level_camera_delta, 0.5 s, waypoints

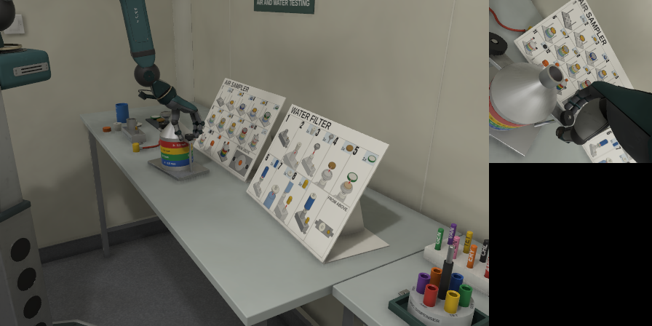R -182 419 1353, 12 98 -15, 82 -1 58, 36, tips 15 21 124, 24 72 126, 7 72 125. Base. Camera 1412, 0 36 93, 100 0 0

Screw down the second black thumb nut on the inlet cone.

R499500501476463478488t500509501i500495500m500496501 B500500500
